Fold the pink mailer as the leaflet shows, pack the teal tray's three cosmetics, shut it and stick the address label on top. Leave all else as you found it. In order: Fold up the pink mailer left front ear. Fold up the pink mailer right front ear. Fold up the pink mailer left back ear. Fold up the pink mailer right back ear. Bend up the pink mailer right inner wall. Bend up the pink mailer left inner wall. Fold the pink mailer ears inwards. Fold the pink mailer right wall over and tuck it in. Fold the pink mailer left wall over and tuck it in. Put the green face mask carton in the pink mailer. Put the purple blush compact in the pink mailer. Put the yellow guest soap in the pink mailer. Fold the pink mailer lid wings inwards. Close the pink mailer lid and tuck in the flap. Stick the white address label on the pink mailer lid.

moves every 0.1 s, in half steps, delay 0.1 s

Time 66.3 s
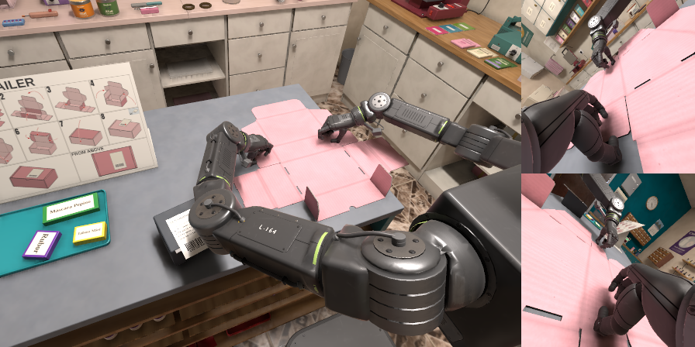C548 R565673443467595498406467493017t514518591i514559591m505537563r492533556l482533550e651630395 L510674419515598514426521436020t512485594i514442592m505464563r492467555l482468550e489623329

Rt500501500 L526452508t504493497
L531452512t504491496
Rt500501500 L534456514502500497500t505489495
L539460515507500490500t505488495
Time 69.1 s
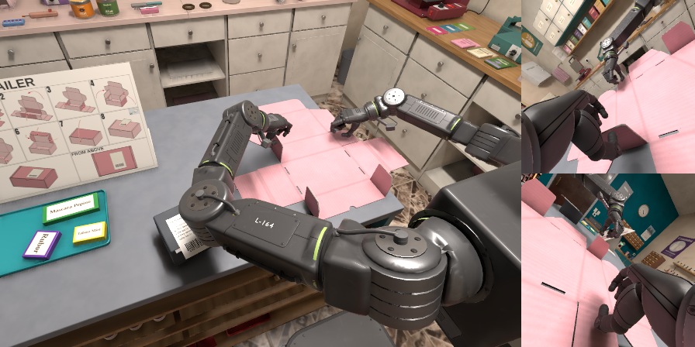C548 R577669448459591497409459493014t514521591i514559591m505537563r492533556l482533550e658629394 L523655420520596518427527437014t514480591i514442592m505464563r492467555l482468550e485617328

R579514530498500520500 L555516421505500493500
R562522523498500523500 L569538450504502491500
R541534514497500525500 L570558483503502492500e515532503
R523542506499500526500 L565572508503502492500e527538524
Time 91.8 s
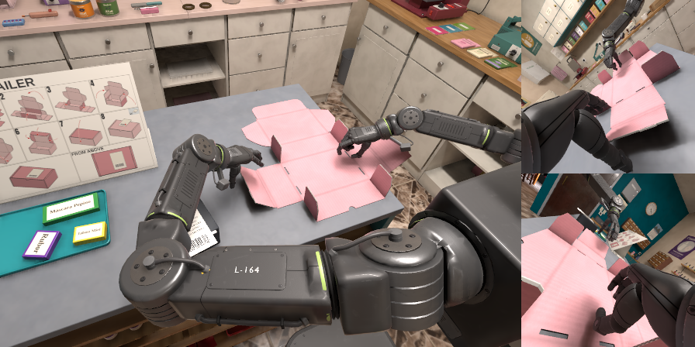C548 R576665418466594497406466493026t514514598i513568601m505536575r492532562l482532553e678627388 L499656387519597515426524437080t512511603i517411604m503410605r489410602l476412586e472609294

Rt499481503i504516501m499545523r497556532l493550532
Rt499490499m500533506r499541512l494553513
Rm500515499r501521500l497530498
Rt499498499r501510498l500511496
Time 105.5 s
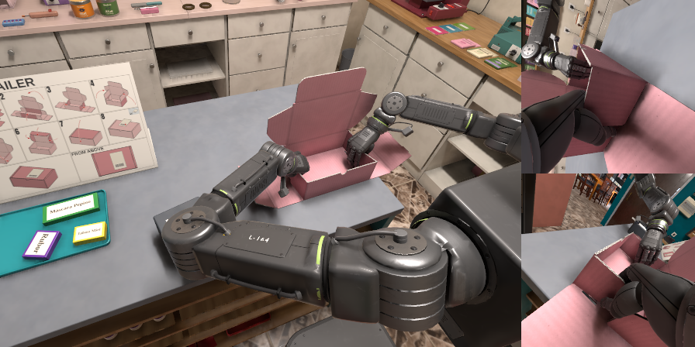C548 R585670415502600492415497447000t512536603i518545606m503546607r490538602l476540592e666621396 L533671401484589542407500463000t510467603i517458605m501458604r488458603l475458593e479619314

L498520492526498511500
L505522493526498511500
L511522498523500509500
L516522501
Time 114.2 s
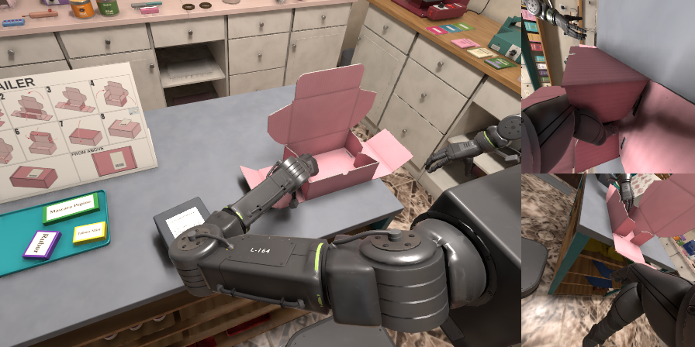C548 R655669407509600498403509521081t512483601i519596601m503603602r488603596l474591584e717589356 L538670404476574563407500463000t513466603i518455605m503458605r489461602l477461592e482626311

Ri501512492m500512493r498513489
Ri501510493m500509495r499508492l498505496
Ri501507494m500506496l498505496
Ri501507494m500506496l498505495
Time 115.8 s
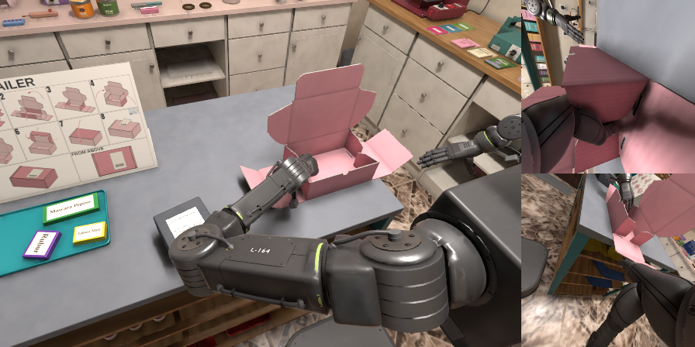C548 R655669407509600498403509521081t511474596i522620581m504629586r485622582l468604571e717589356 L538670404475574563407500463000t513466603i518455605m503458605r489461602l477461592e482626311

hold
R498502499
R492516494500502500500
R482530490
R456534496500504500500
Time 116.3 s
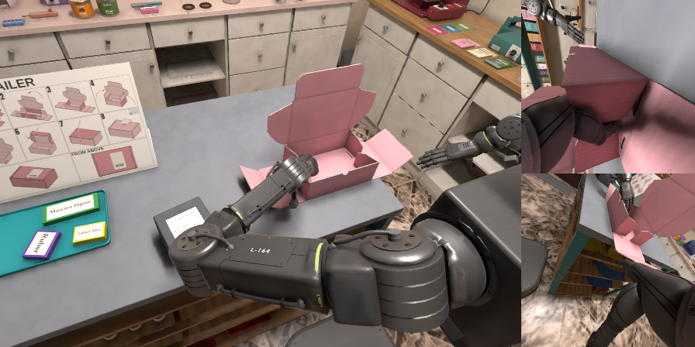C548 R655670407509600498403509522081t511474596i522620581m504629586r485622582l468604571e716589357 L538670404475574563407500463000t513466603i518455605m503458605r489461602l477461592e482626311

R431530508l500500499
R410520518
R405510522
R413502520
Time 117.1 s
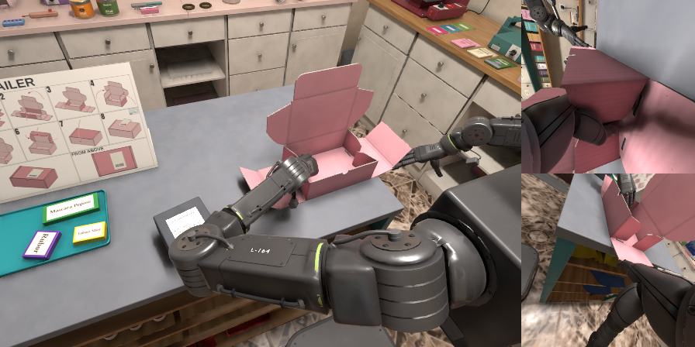C548 R633675411509600498403509523081t511474596i522617585m504629586r485622582l468603573e709603369 L538670404475574563407500463000t513466603i518455605m503458605r489461601l477461592e482626311

R481492499505492518500i499507492
R483488503505488521500i500509488m502501498
R484486506504484522500
R484484509503482524500i502504493m500500499
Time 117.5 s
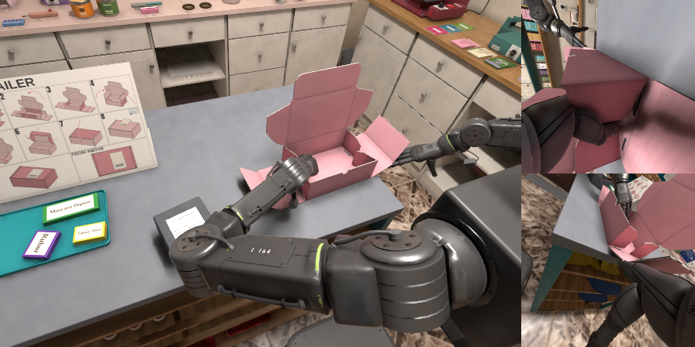C548 R630674411500600500402500520081t511474596i522622579m504629586r485622582l468603572e709603369 L538670404475573563407500463000t513466603i518455605m503458605r489461601l477461592e482627311

R485486507503484524500i503503494m499500500
R489490505502488518500i503501497
R493494503502494511500i501497504
Ri499493509
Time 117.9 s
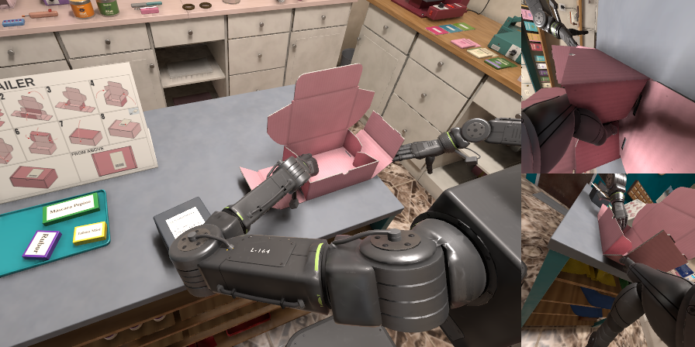C548 R627672412488599501401488510081t511474596i524624575m504629585r485622582l468603572e709604369 L538670404475574563407500463000t513466603i518455605m503458605r489461602l477461592e482627311

Ri497493509
Ri497494507
Ri497497504
Ri500503498
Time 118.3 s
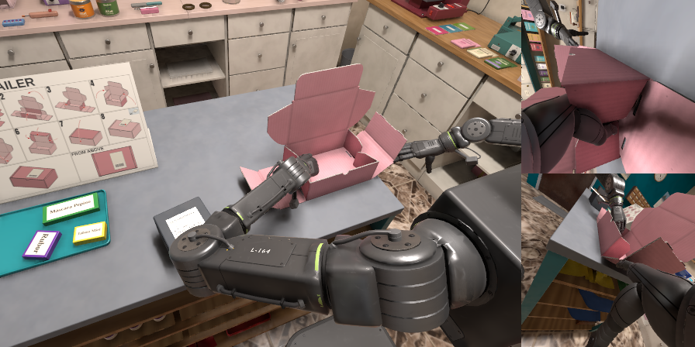C548 R627672412486599501401486509081t511474596i522616586m503628586r485622582l468603572e709604369 L538670404475574563407500463000t513466603i518455605m503458605r489461602l477461592e482627311

Ri501505495m501502499
R499500497i502504495m502501500
Ri501503496m502501499
Ri502505493m503501499
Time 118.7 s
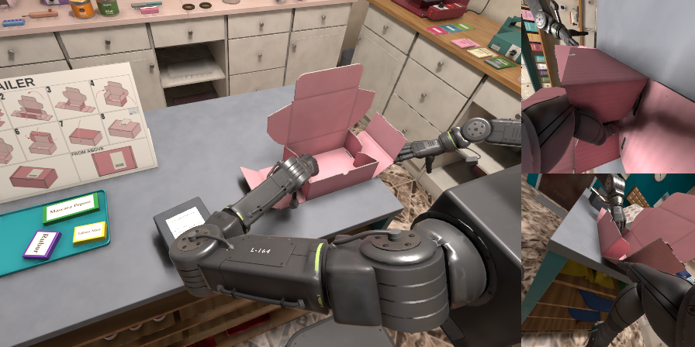C548 R627672412486599501401486510081t511474596i522619584m503629586r485622582l468604572e709604369 L538670404475574563407500463000t513465603i518455605m503458605r489461602l477461592e482627311

Rm502503496
Rm500503496
Ri502505493m498501499
Ri502505493 L497520501
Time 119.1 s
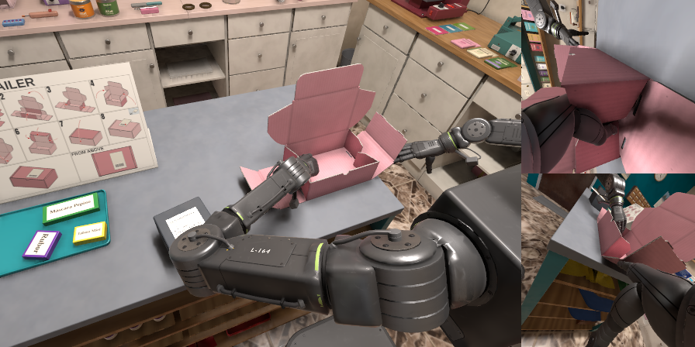C548 R627672412486599501401486510081t511474596i523620582m506630585r485622582l468604571e709604369 L538670404475574563407500463000t513465603i518455605m503458605r489461602l477461592e482627311

R482492502501496506500t501520509i497483515m498462520r504463520l507485514e493500510
R454478510500490514500t501526508i494457524m499449520r504457520l509476519
R437468517501486523500t501523506i495460520m500457512l507478515
R437468517502486528500t501514502m500481501r501484502
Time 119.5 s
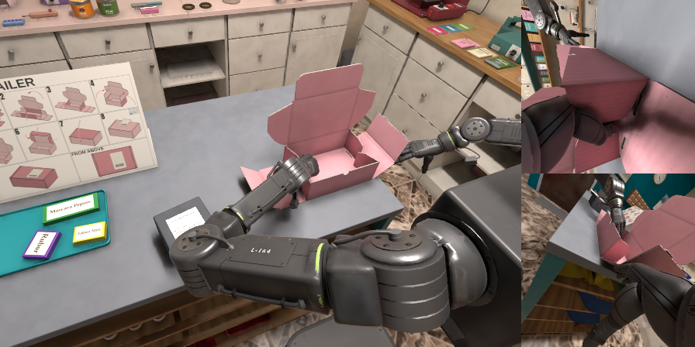C548 R624671412483599501402483508081t512489603i520601598m503596604r488592600l473591584e708604370 L538670404475573563407500463000t513465603i518455605m503458605r489461602l477461592e482627311

R446474514501486530500i500487501m500491500l501493503
R452480510500486532500t500504499i500494500r500494500l501493502
R454484510500486532500t500504499i500495500m500495500r500495500
R453488509500486532500t500500499i500497500m500498500r500496500
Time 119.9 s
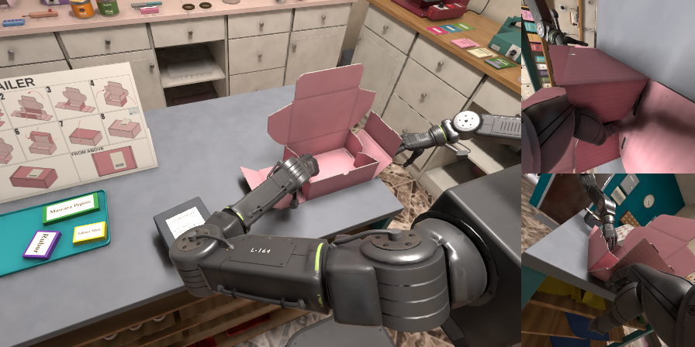C548 R615666415468595499405468499056t513504605i518573605m503573605r489575602l477576591e705608374 L538670404475573563407500463000t513465603i518455605m503458605r489461602l477461592e482627311

R455490508498486530500t501516499i500488499m500494499
R458492508498486530500t502534493i500480497m500490498
R468486512498486530500t500499500i500502500m500503500
R477478516496488531500i500510501m500508501
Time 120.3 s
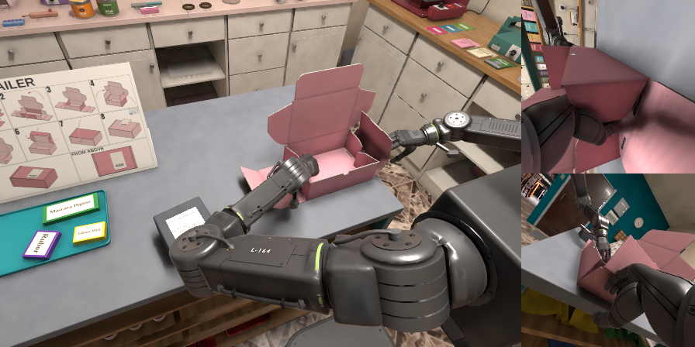C548 R607664416452587495413452492028t513521604i518560604m503564604r489571602l477573592e700615376 L538670404475573563407500463000t513465603i518455605m503458605r489461602l477461592e482627311

R481470516496488531500m500510501
R478464514496486531500m500507501e471540507
R470466508495488528500m500505501e469546503
R461468497496494524500i500502500m500501500e470548498
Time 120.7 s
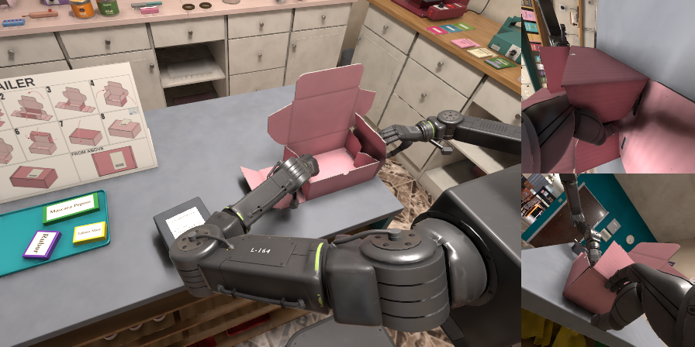C548 R603659418438578489424437487049t513509605i518569605m503572605r489571602l477573592e696621378 L538670404475573563407500463000t513465603i518455605m503458605r489461602l477461592e482627311

R452474489496498517500m500498500e475544495
R448478481498500513500i500503500e475542495
R446488480499498504500m500498500e472538498
R450500485501498496500e472528505
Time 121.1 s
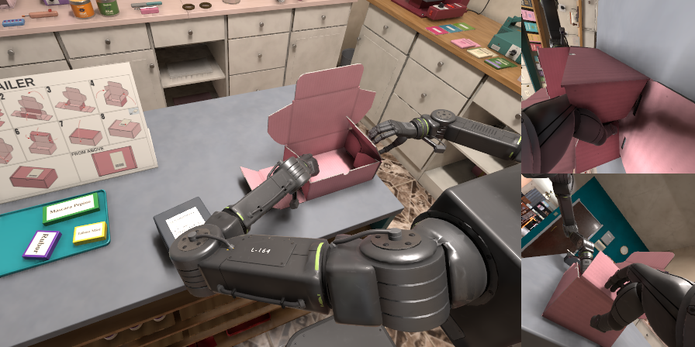C548 R596654417430570486432428486050t513508605i518570605m503572606r489571602l477573592e692628377 L538670404475573563407500463000t513465603i518455605m503458605r489461602l477461592e482627311

R456510486504496483500i500502500
R464512489507496469500
R470512491510494458500i500499500
R477512494511494452500
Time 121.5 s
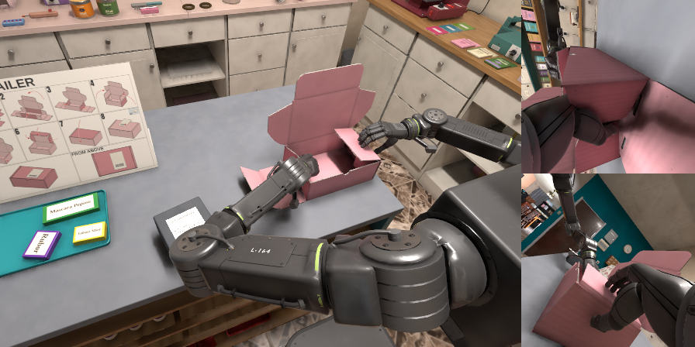C548 R589655415435574485427433484051t513508605i518572605m503571605r489571602l477573592e688630379 L538670404475573563407500463000t513465603i518455605m503458605r489461602l477461592e482627311

R483514496514494449500m500499500
R486514495514494449500
R488514496514494449500
R488516496514494449500m500498500
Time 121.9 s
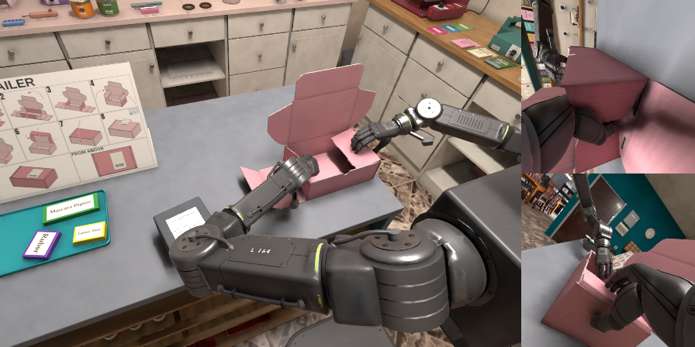C548 R586657414458590489413457477051t513508605i518571605m503572605r489571602l477573592e685624386 L538670404475573563407500463000t513465603i518455605m503458605r489461602l477461592e482627311

R490514498512496457500
R494508498509498472500m500497500
R497504501
Re495490507
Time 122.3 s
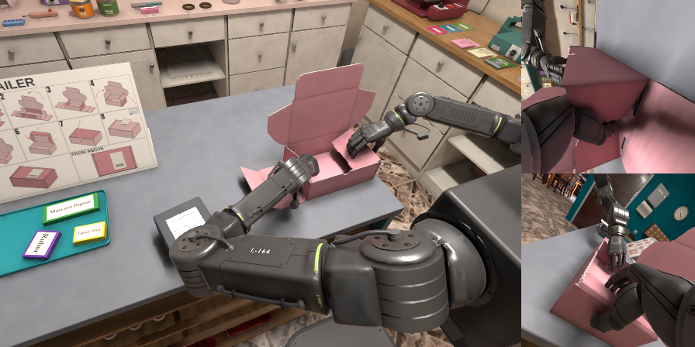C548 R585660413481598495406480472051t513508605i518571605m503571605r489571602l477573592e680619391 L538670404475573563407500463000t513465603i518455605m503458605r489461602l477461592e482627311

hold
hold
hold
R503510502501500496500t500502500i500497500m500499500r500497500l500498500
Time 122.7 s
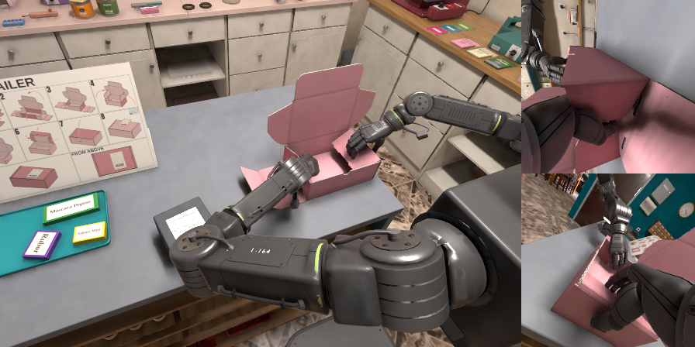C548 R585660413483598495406482472050t513508605i518571605m503571605r489571602l477573592e680618392 L538670404475573563407500463000t513465603i518455605m503458605r489461602l477461592e482627311

R508518503501500491500t500504500i500495500m500500501r500495500l500495500
R511526505502500487500t500504500i500495500r500495500
R513530506503500485500t500504500i500501500r500500501l500496500
R513532506504500483500t500504500i500501500r500501500l500496500
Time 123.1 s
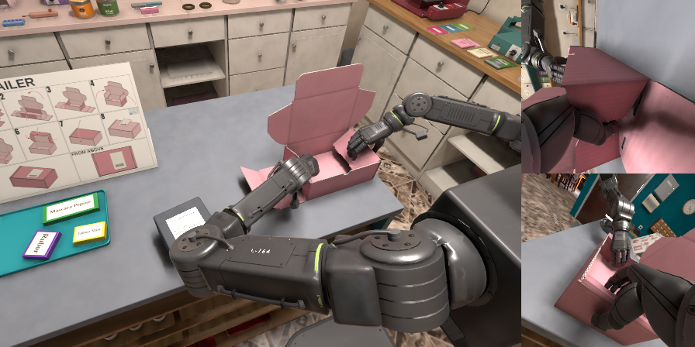C548 R586662414487599496405486472046t513511605i518568605m503571606r489568602l477568592e679618392 L538670404475573563407500463000t513465603i518455605m503458605r489461602l477461592e482627311

R512534508505500482500t500504500m500500499l500496500
R512532508504500483500t500504500l500496500
R510526507505500486500t499504500l500501500
R507518505504500491500t499504500
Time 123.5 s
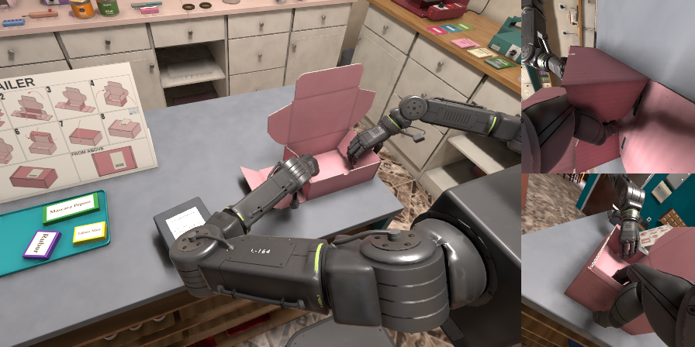C548 R589667415496600498404496472042t513515605i518569605m503571605r489570602l477565592e678618393 L538670404475573563407500463000t513465603i518455605m503458605r489461602l477461592e482627311

Rt500504500
Rt500504500r500499500
Rt500504499l499499500
R503504502t500504499r500499500
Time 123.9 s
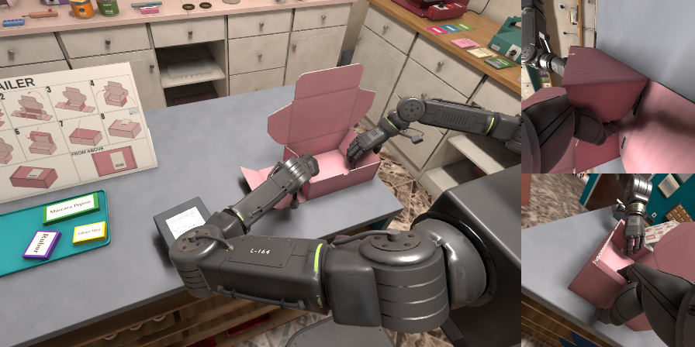C548 R589669416499600500404500471038t513520605i518570605m503572605r489571602l478568592e677618393 L538670403475573563407500463000t513465603i518455605m503458605r489461602l477461592e482627311

Rt500504500l499499500
R503502502497500501500t500502500r500499500
R503502502498500503500t500502500
R505500503497502505500r500499500
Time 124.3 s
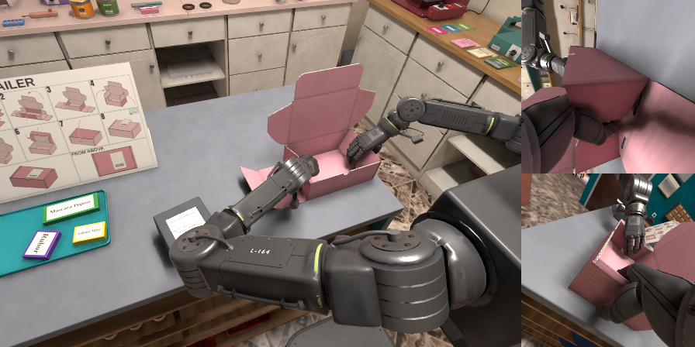C548 R589669416499600500404499471034t513525604i518570605m503572605r489571602l477568591e677618393 L538670403475573563407500463000t513465603i518455605m503458605r489461602l477461592e482627311

R506498502497502508500
R506496502496502509500t500501500i500499500r500499500
R506496502496500512500i500499500m500500501r500499500
R507494505496500512500i500499500r500499500
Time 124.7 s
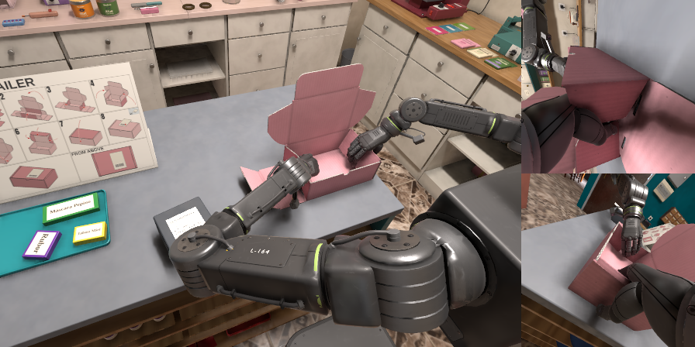C548 R590668416495600498404495471033t513526604i518571605m503572605r489572602l477569591e678619392 L538670403475573563407500463000t513465603i518455605m503458605r489461602l477461592e482627311

R507492505496502512500t500501500
R507492505498502510500t500501499i500497500m500498499l500499500
R505492503498502510500t501515495i500489500m500494499r500497500l500498501
Rt503528486i499481497m500490498r500495500l500497501
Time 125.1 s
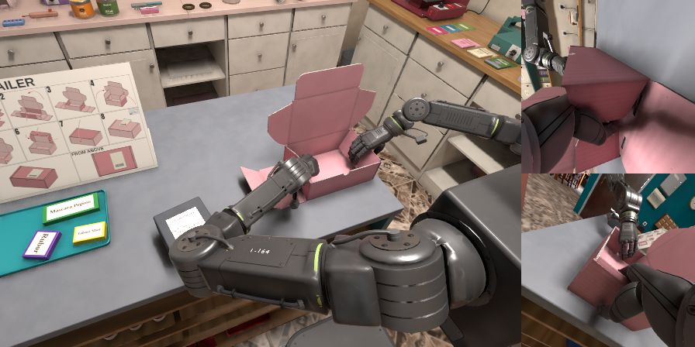C548 R590668416489599497405488471031t513528604i518571605m503572605r489573602l477570591e680619391 L538670403475573563407500463000t513465603i518455605m503458605r489461602l477461592e482627311

R503492502t505534478i499475494m500487497r500493500l500496501
Rt505529481r500493500
R501488503t505530481i500476494m500488497r501493499
Rr501493499l500497500
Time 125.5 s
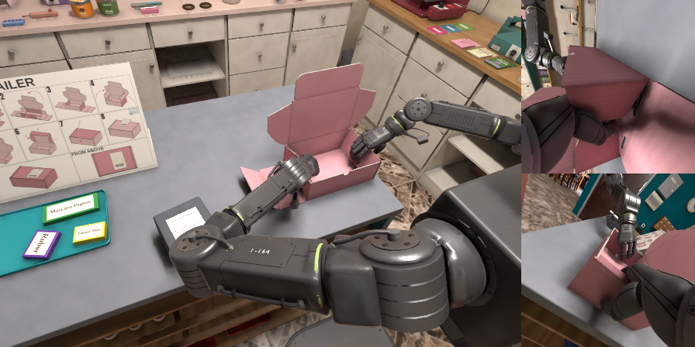C548 R591667416488599496405487471018t513536601i517565605m503567605r489568602l477568592e681620390 L538670403475573563407500463000t513465603i518455605m503458605r489461602l477461592e482627311

R501488503
Rt505530480r500494499l499497500
R501492503m501490498l499497500
R501496503l499496500
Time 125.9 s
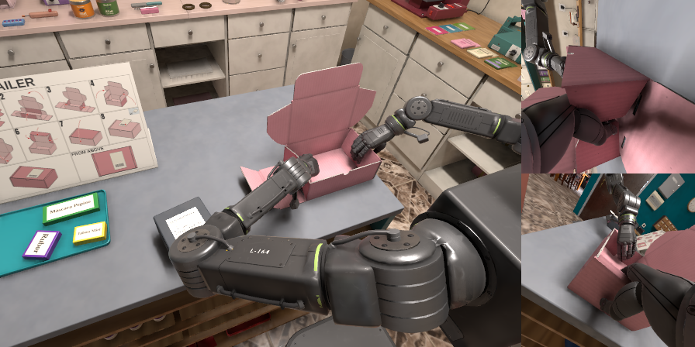C548 R590666416488599497405488471017t513536601i518564605m503566605r490567602l477567592e681619391 L538670403475573563407500463000t513465603i518455605m503458605r489461602l477461592e482627311

R501498503
hold
Rr500494499l500495500
hold
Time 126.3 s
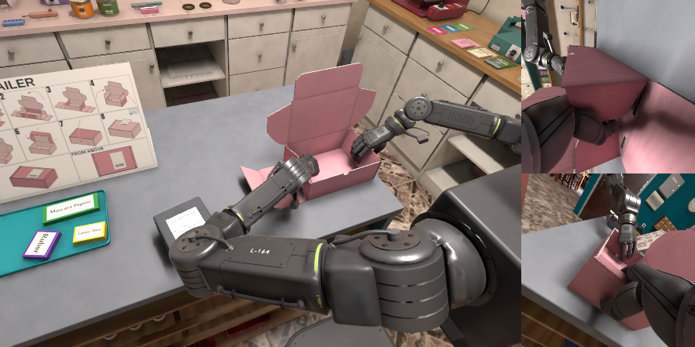C548 R591667416488599497405488471016t514536601i518564605m504566605r490567602l477566591e681619390 L538670403475573563407500463000t513465603i518455605m503458605r489461602l477461592e482627311

hold
R500500500500500500500
hold
hold
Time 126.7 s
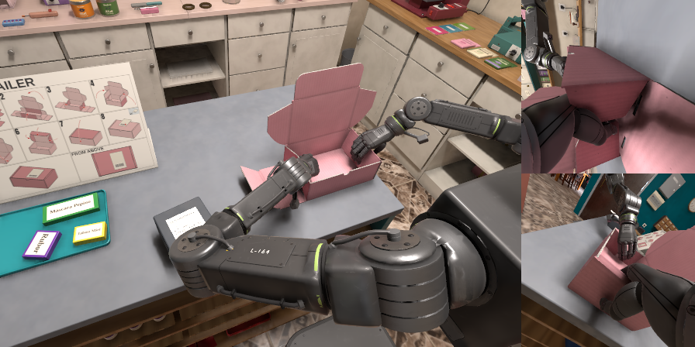C548 R591667416489599497405488470015t514536601i518563605m504565605r489566602l477565591e681619390 L538670403475573563407500463000t513465603i518455605m503458605r489461602l477461592e482627311

hold
R500500500500500500500
hold
hold
hold
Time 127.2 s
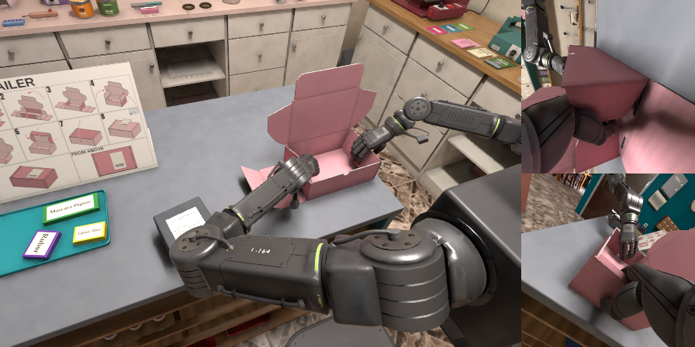C548 R591667416489599497405489470015t514536601i518563605m504565605r489566602l477565591e680619391 L538670403475573563407500463000t513465603i518455605m503458605r489461602l477461592e482627311

Rt504528482r500494499l500497500
Rt502516492i499489498m500496499r500497500l500499500
Rt500501500i500501500m500500501r500501500l500501500
Rt500499500m500501500
Rt500499500i500501500m500501500r500502500l500502500
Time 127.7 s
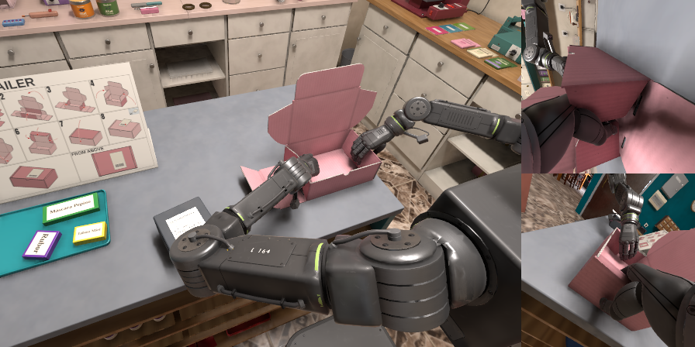C548 R591667416489599497405489469017t514535602i518564606m504566605r489566602l477566591e680619391 L538670403475573563407500463000t513465603i518455605m503458605r489461602l477461592e482627311

Rt500499499i500501500m500501499r500502500l500502500
hold
R497500501501502498500
R494500501501504496500
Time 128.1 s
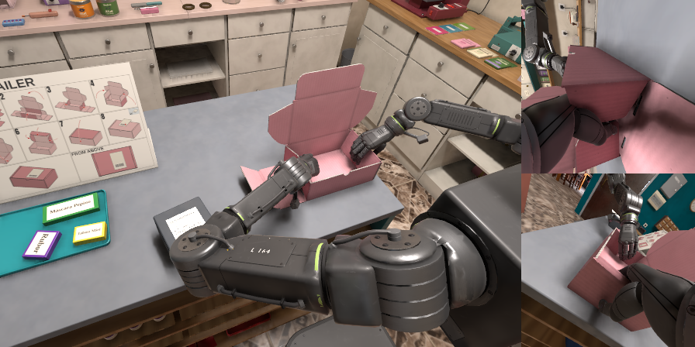C548 R591667416489599497405489470023t514533602i518567606m504569605r489569602l477568591e680619391 L538670403475573563407500463000t513465603i518455605m503458605r489461602l477461592e482627311

R494504501501504491500t499491503i499498500r500498500l499497500
R493508500502502487500t499497501i499495499m500498499r500493500l499496500
R493512500503500485500t500506499i499492499m500496500
R494512498503500485500t499490501i500495500m500494500r500494500l500497500
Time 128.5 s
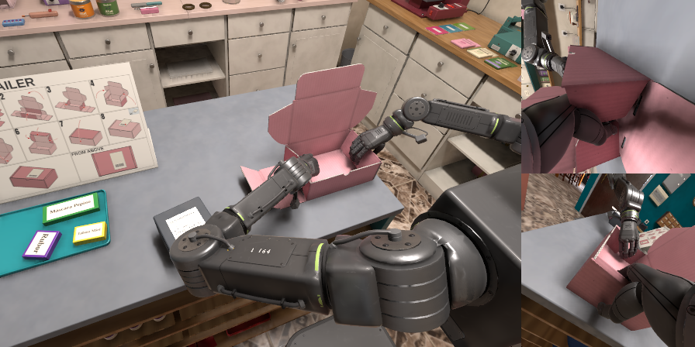C548 R590668416493600498404492471027t513528603i518566605m504568605r489567602l477566591e679619391 L538670403475573563407500463000t513465603i518455605m503458605r489461602l477461592e482627311

R496510499504500488500t499487502m500495501r500495500
Rt500486501i500497500
R502504501t500494500m500497500r500496500
Rt500499500
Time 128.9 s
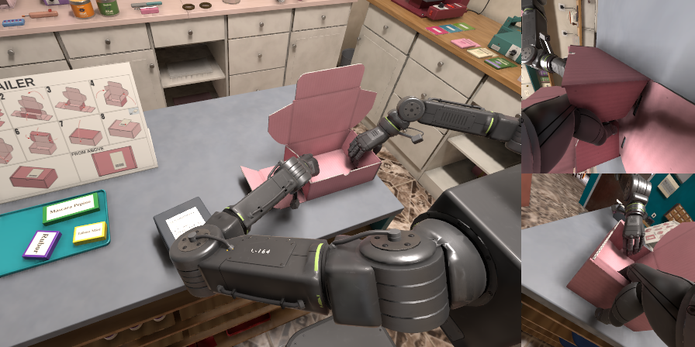C548 R589669416499600500404499471031t512518604i518562605m504563605r489563602l477563591e677619393 L538670403475573563407500463000t513465603i518455605m503458605r489461602l477461592e482627311

hold
hold
Rt500504500i500499500m500499500r500498500l500494500
Rt500505500i500500501r500499500
Ri500501500l500495500
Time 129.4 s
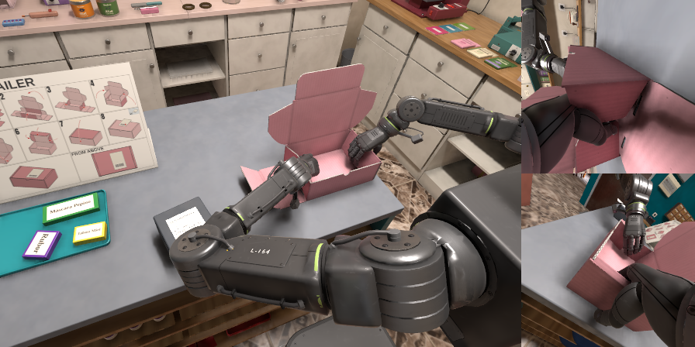C548 R589669416500600500404500471031t513518604i518561605m504563605r489562602l477562591e677619393 L538670403475573563407500463000t513465603i518455605m503458605r489461602l477461592e482627311

Rt500504500i500500499l500501500
Rt500503500i500500499m500499500
Rt500503500
Rt500503500i500501500l500499500
Rt500503500
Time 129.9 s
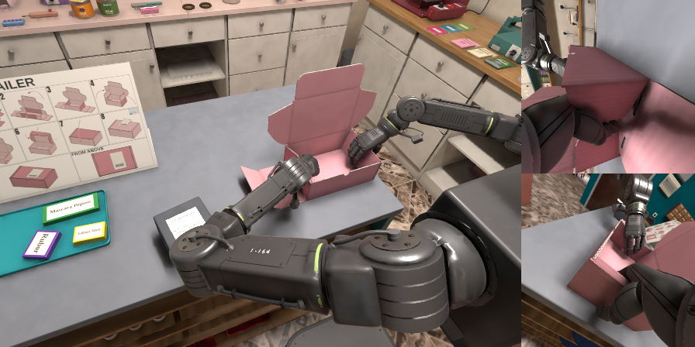C548 R589669416500600500404500471026t513524604i518562605m504563606r489563603l477562591e677619393 L538670403475573563407500463000t513465603i518455605m503458605r489461602l477461592e482627311

Rt500503500
Rt500503500
Rt500503500
Rt500503500
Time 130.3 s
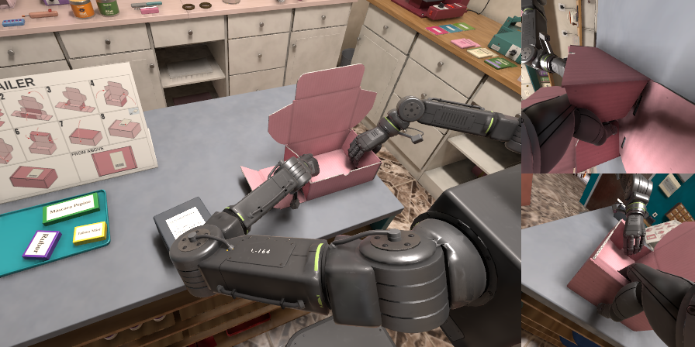C548 R589669416500600500404500471022t513528604i518563605m504563606r489563603l477561591e677619393 L538670403475573563407500463000t513465603i518455605m503458605r489461602l477461592e482627311

Rt500499500r500499500
Rt501515494i500492499m500494498r501497499
Rt504530484i499483496m500490497r501495499l500498500
Rt506538475i499477493m500486496r501493498l500496500
R498500499499502502500i499480493m500488496r500493499l500496500
R497498498498502503500t506534477i500481493m500488496l500495500
